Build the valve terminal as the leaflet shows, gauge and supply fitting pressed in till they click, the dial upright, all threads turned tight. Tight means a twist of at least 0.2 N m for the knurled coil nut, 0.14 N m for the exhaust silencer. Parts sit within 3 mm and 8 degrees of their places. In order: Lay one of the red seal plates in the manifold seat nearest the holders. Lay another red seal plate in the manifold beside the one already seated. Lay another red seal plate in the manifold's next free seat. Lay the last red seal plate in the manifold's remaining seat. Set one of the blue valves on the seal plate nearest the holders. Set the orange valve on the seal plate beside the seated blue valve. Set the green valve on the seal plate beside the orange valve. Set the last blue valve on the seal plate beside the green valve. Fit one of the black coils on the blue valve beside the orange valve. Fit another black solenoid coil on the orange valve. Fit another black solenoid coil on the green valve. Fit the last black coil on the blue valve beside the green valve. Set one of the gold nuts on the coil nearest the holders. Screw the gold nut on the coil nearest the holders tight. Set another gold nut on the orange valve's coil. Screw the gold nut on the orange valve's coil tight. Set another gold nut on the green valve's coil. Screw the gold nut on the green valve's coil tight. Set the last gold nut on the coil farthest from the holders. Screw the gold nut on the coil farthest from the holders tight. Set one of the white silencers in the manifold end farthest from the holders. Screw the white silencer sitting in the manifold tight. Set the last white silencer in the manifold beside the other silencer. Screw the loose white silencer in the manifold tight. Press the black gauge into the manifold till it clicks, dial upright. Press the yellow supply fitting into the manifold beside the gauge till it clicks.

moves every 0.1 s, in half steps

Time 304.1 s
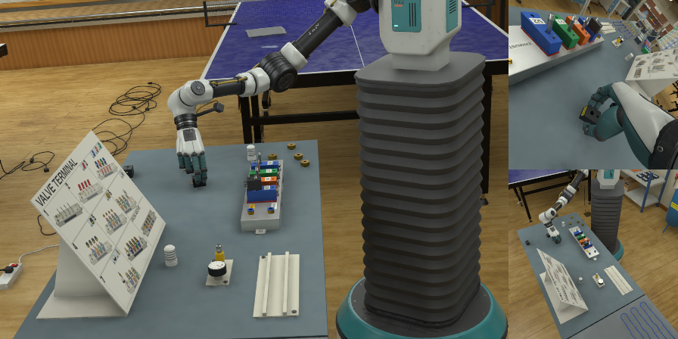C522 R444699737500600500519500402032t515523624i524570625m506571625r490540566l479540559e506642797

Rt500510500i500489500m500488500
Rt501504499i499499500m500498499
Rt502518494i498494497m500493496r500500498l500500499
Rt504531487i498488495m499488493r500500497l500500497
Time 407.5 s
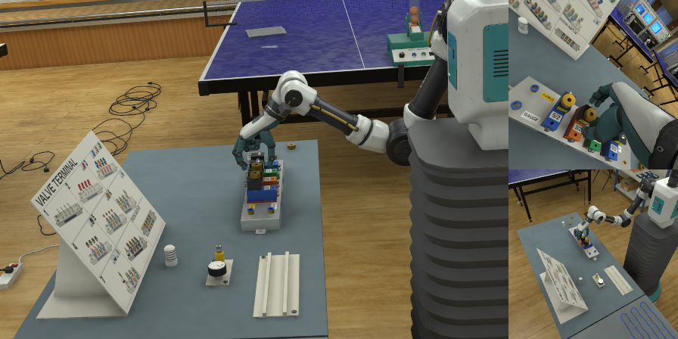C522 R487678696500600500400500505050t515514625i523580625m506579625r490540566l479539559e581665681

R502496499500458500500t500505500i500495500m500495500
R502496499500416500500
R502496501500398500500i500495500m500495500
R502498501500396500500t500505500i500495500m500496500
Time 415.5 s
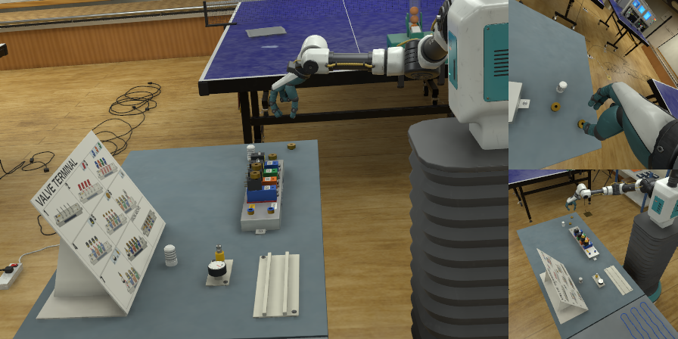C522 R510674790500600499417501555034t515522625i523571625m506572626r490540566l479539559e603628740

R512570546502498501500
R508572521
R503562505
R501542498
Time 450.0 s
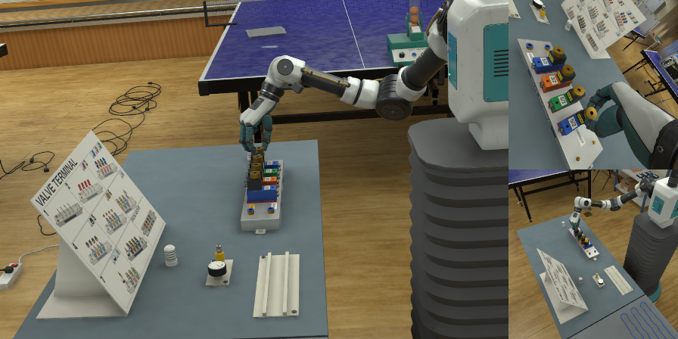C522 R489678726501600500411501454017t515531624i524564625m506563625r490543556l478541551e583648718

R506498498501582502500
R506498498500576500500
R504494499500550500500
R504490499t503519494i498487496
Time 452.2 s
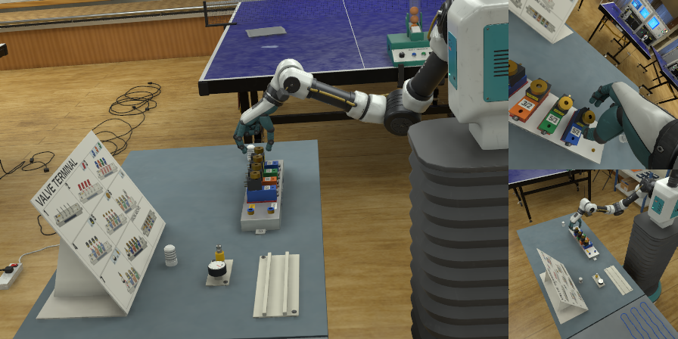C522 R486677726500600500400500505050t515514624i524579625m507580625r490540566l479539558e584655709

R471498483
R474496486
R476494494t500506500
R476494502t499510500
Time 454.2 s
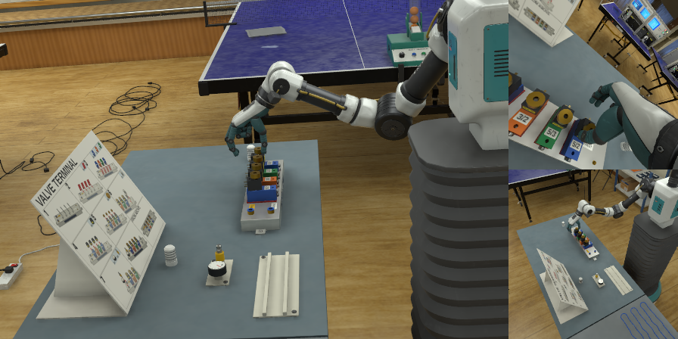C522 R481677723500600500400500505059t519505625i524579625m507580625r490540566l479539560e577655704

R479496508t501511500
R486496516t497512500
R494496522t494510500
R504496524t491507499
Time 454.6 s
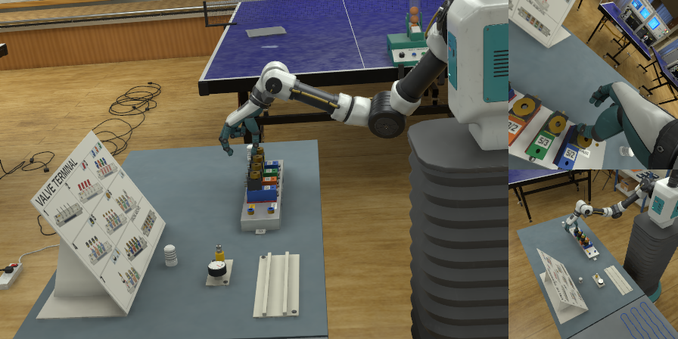C522 R477677725500600500400500505047t525518624i524579625m507580625r490540566l479539560e574653704

R514498521t489502499
R523498515t489497500
R529498507t490492501
R530500496t493488501
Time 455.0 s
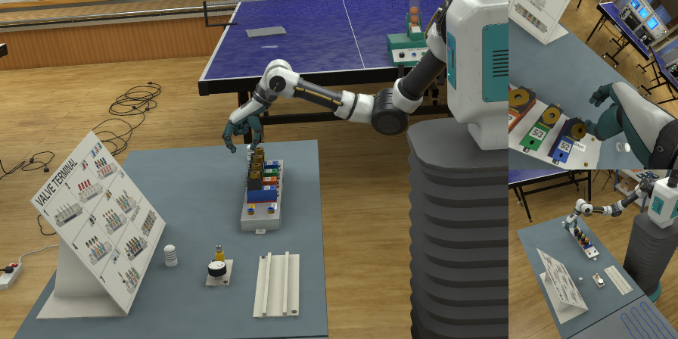C522 R480677729500600500400500505037t512527623i524579625m507580625r490540566l479539560e577653708

R525500487t497484501
R519500478t502484501
R510500475t505488501
R497496474t508493501
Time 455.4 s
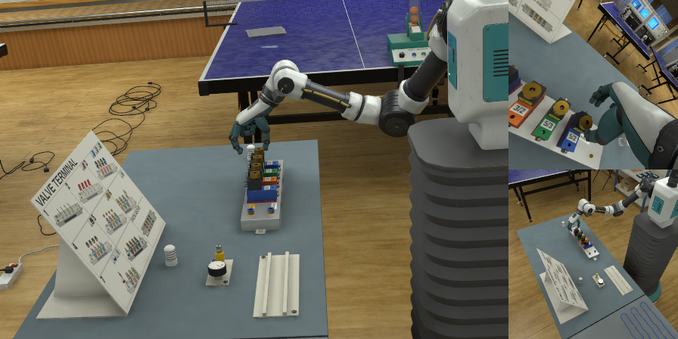C522 R484678727500600500400500505053t508511623i524579625m507580625r490540566l479539560e581655707

R488496480t506498501
R482496488t505502501
R480498495t504505501
R477498500t503509500
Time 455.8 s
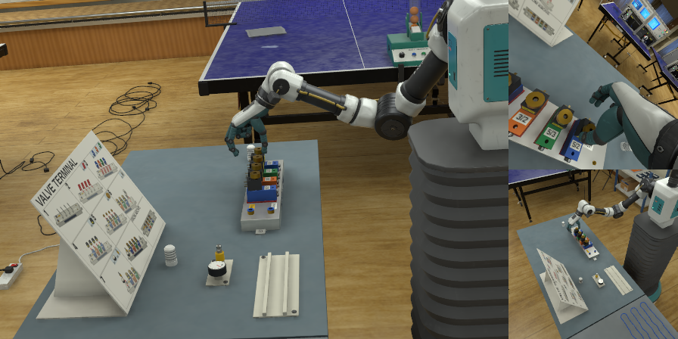C522 R481678723500600500400500505062t516502624i524579625m507580625r490540566l479539560e577655704

R479496508t501512500
R484496517t497515500
R492496523t494514500
R503498526t490513499
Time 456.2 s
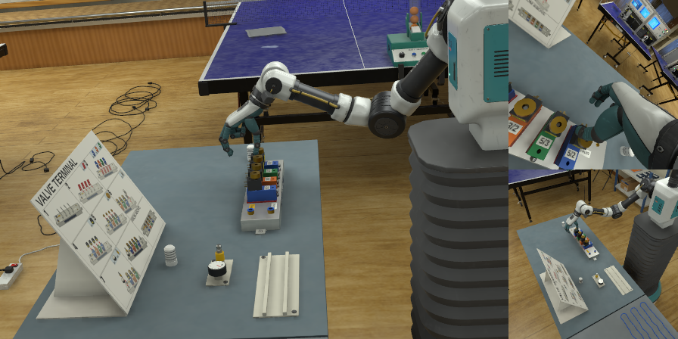C522 R477678725500600500400500505052t527512625i524579625m507580625r490540566l479539560e574653703

R513498525
R524500518t486502499
R529498509t489496500
R530500496t492491501
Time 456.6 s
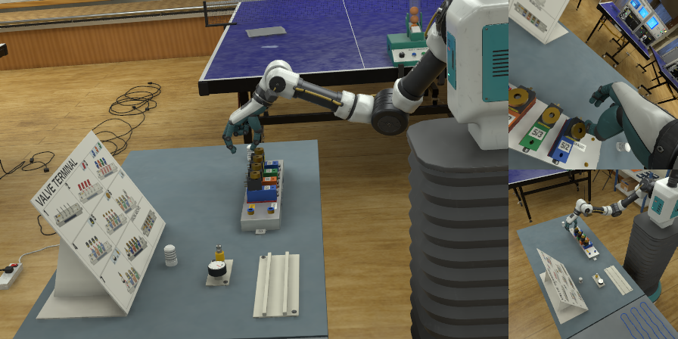C522 R480678729500600500400500505037t512527622i524579625m507580625r490540566l479539560e577653708

R527498486t497488501
R519500478t501487502
R510500475t505488502
R499498473t508492501
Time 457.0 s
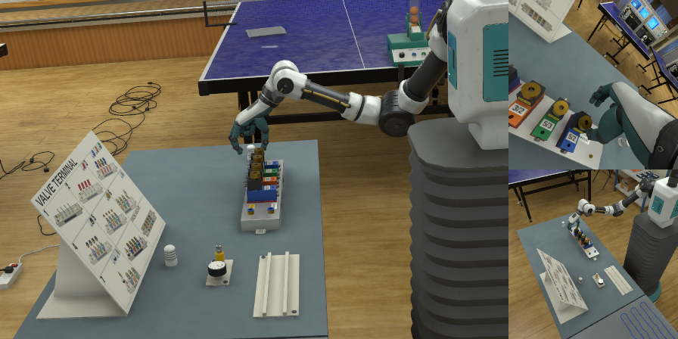C522 R484678726500600501400500505051t505513624i524579625m507580625r490540566l479539560e581655707

R490496478t511496501
R481496484t511501501
R475496490t509505501
R472496495t506510500
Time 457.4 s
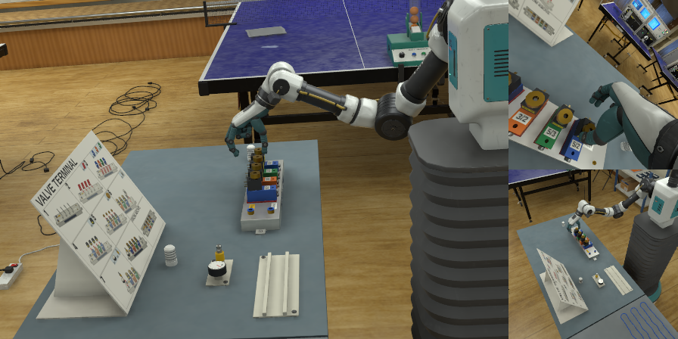C522 R481678723500600500400500505061t515503624i524579625m507580625r490540566l479539560e577655703

R472496505t502513500
R474496519t499514500
R487498528t495510500
R503496532t495505500
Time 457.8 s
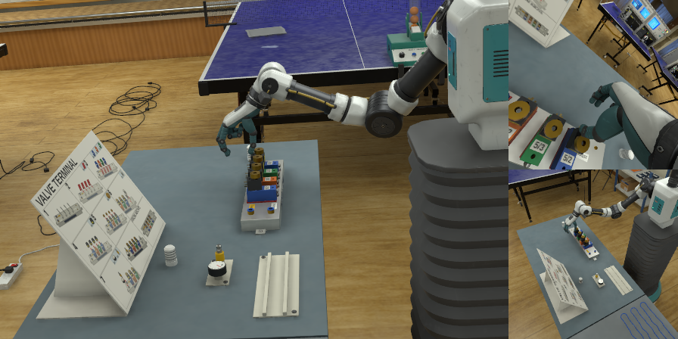C522 R475678726500600500400500505048t519517625i524579625m507580625r490540566l479539560e572652703

R521496525t496499500
R532494512t498496500
R534496497
R531498483t500495500
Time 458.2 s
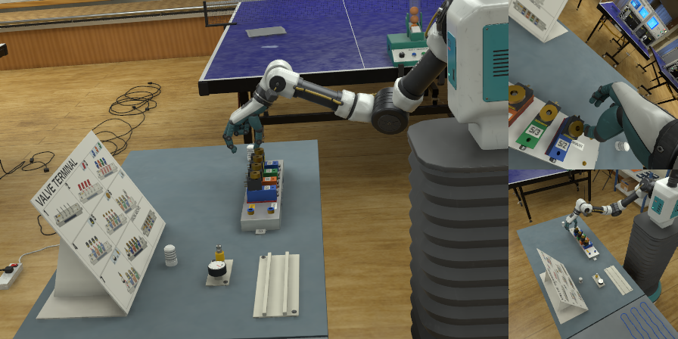C522 R480678730500600501400500505045t514519624i524579625m507580625r490540566l479539560e578653708

R525498477t502493500
R518498474t504490501
R519498472t508487501
R527498470t512485502
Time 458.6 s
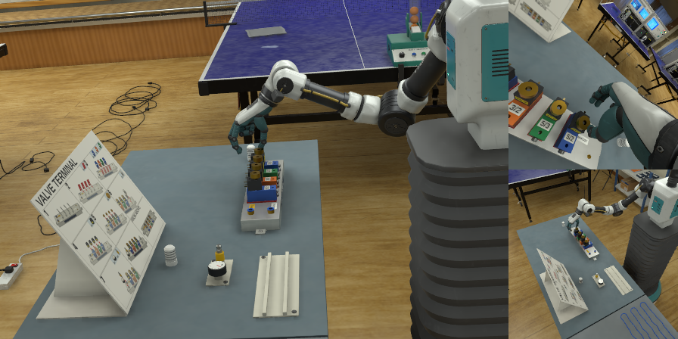C522 R483678728500600501400500504043t505521623i524579625m507580625r490540566l479539560e582655708

R529496478t514490501
R524496498t504500500
R515498508t498504500
Rt496506500
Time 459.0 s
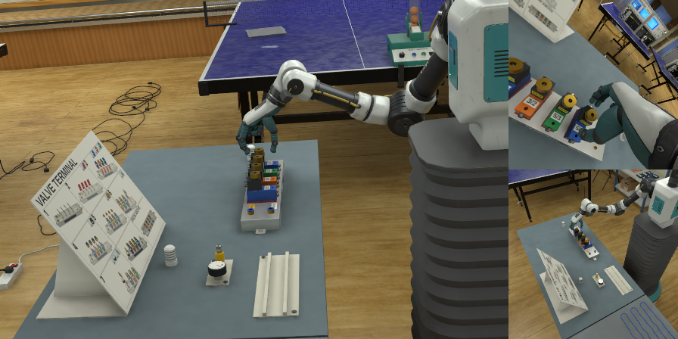C522 R489678725500600501400500505054t518510624i524579625m507580625r490540566l479539560e587655710

R502496499
hold
hold
R501496498500458500500t500505500i500495500m500495500
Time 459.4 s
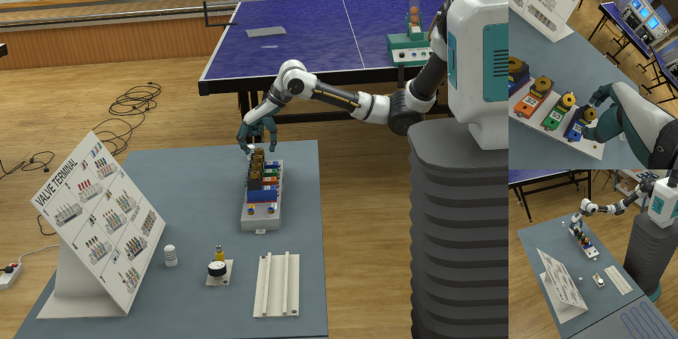C522 R489678725500600500400500505051t515514624i524579625m507580625r490540566l479539560e587655711

R502498499500414500500
R503496503500400500500m500495500
R502496501500400500500t500504500i500496500m500495500
R499494498501400502500t500504500
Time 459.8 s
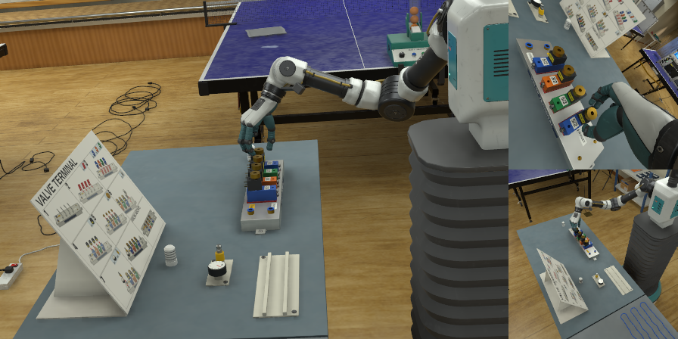C522 R490678726501600501419501442040t515519625i524574625m507573625r490540566l479539560e581646719

R499494496501402502500t500502500i500499500m500499500
R501494496500434500500t500509499i500496500m500496499r500500499l500500499
R501494498500474500500t500504499i500499500m500498499r499500500l501500500
Rt500511498i500495500m499495499r500500498l500500498
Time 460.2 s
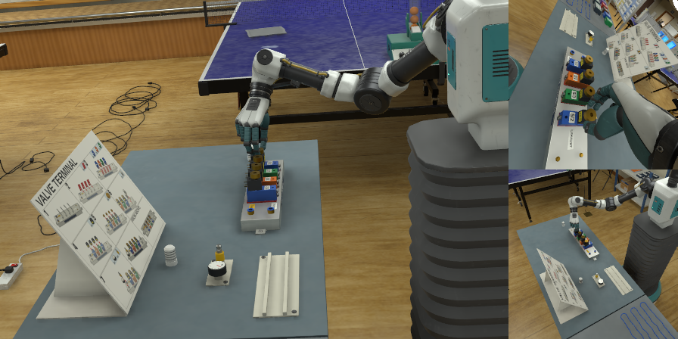C522 R489678726500600500455500411029t515526624i524570625m507569625r490540565l479539559e568640716

R504496499t500497501i500501501m500502501r500500501l500500501
Ri500501500
Rt500493501
Rt500497500
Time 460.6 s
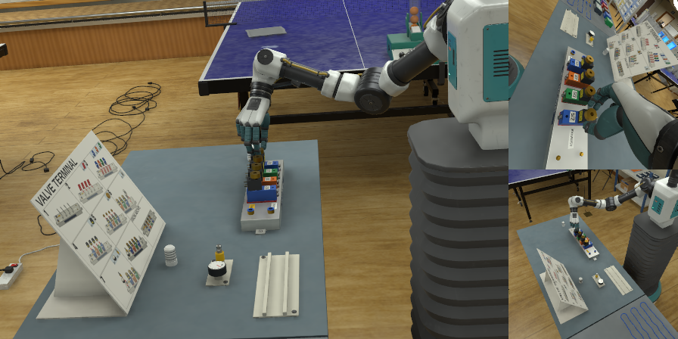C522 R489678726500600500455500411032t515523625i524571625m507571625r490540566l478539560e568640716

R501496496
hold
hold
hold
Rt500511500i500490500m500489500
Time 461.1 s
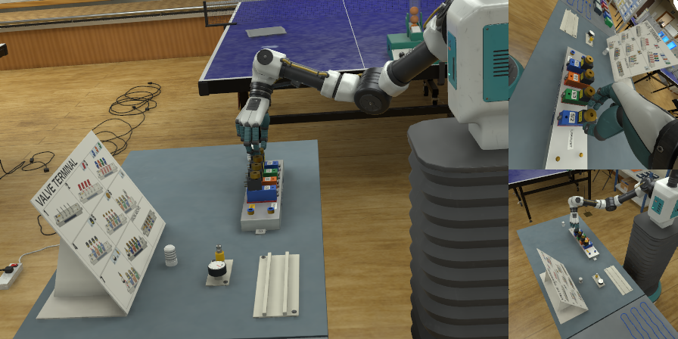C522 R489678725500600500455500411034t515522624i524571625m507571625r490540566l478539560e568640716

Rt500513500i500489500m500488500
Rt500512500i500489500m500489500
Rt501507497i499500499m499498498r500500499l500500499
Rt502521492i498494497m499492495r500500497l500500497
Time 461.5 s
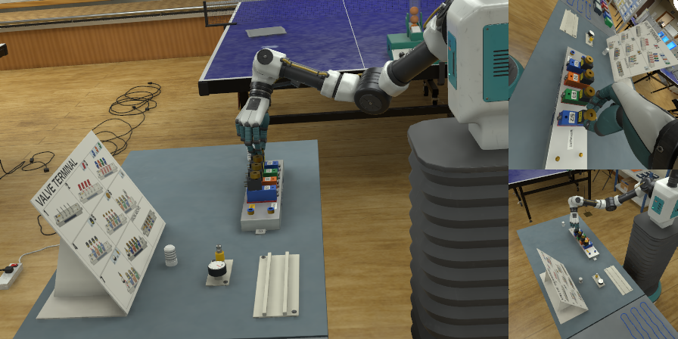C522 R489678725500600500455500411020t515528626i524563626m507563627r490540566l478539560e568640716

Rt504534484i498488494m499486491l501500497
R501498498500520500500t504534485i498486495m499484492r500500497
R501500496500560500500t503534485i498484494m499482492r500500497l501501498
R501500496501590502500l501500498
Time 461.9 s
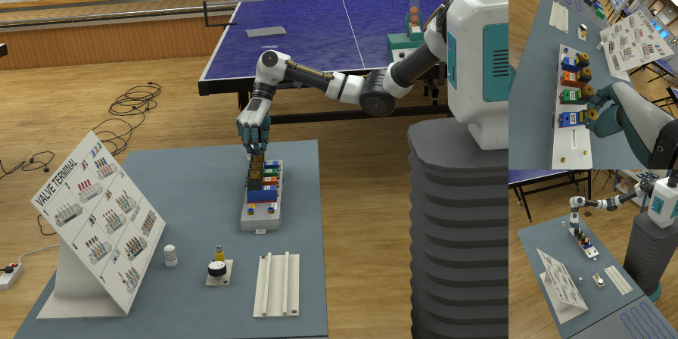C522 R489678726501600500445501416016t517532624i523562624m506564625r490540563l479539557e574643717

R499500498499600502500i498486495r500500497l500500498
R498500501499600502500i498488496r500500497l500500498
R498500501500602500500
R498498501500588500500t508533485m500480490r500501497l500501498
